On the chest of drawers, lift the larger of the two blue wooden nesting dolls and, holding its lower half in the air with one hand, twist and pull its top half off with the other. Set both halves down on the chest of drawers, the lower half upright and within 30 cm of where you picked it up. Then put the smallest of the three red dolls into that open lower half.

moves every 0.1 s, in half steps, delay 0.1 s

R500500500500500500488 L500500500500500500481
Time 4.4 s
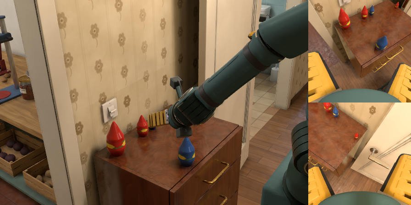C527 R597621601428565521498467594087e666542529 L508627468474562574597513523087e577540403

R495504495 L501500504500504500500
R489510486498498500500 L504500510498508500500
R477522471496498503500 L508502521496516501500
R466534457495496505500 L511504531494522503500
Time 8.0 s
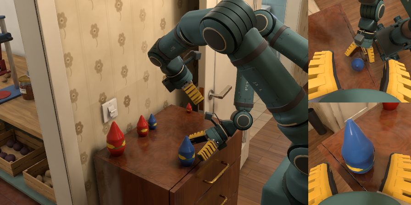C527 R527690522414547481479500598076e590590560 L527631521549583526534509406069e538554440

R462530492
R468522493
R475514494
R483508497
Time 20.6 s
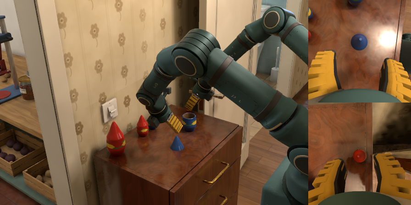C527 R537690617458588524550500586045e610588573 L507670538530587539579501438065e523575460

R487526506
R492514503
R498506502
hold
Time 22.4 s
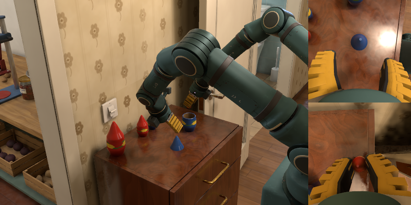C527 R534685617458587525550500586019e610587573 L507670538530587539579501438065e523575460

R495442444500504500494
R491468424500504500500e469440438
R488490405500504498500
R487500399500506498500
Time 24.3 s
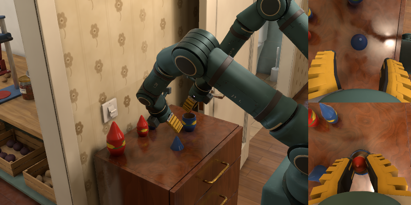C527 R531674580460587528557500582019e594564539 L507670538530587539579501438065e523575460

R498526500
R500524500
R500522500500500500517
R500512500
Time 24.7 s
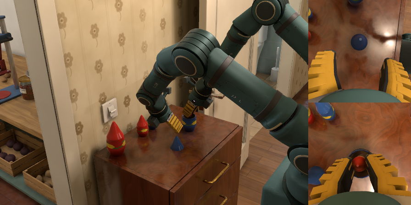C527 R530679580460587528557500582019e590568539 L507670538530587539579501438065e523575460

hold
hold
R500500498
hold
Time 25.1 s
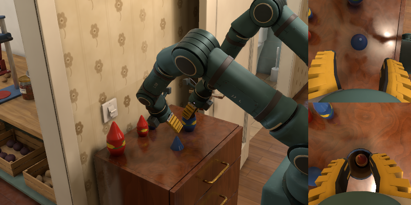C527 R531681580460587528557500582033e589569539 L507670538530587539579501438065e523575460

hold
hold
hold
hold
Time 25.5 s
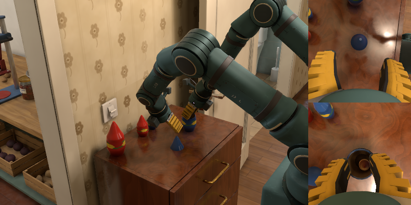C527 R530681580460587528557500582033e589569538 L507670538530587539579501438065e523575460

hold
hold
hold
R504490497
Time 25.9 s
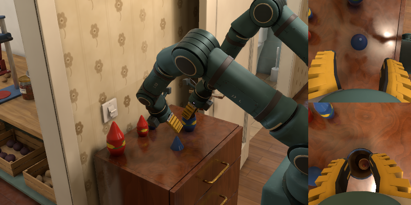C527 R530681580460587528557500582033e589569538 L507670538530587539579501438065e523575460

R511480492
R518462487
R526450484500500500527
R533434478
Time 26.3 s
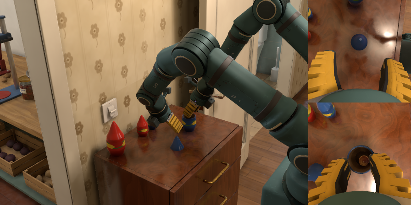C527 R533675578460587528557500582033e594562536 L507670538530587539579501438065e523575460

R537426476
R535430476
R529442479
R522456484
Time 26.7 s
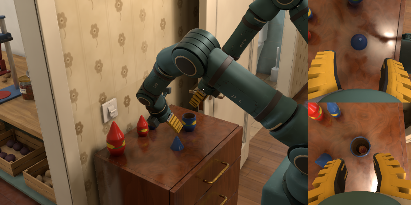C527 R540663574460587528557500582056e604554533 L507670538530587539579501438065e523575460

R514474489
R505488495
hold
hold
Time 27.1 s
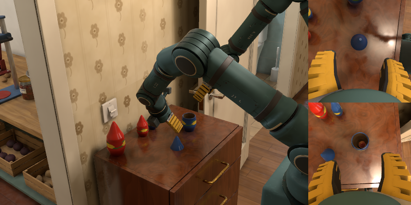C527 R543656572460587528557500582062e611549532 L507670538530587539579501438065e523575460

R500500500
hold
hold
hold
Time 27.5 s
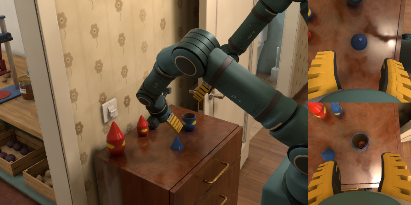C527 R543656572460587528557500582062e611549532 L507670538530587539579501438065e523575460

hold
hold
hold
hold
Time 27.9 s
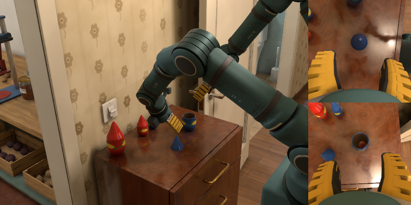C527 R543656572460587528557500582062e611549532 L507670538530587539579501438065e523575460

done
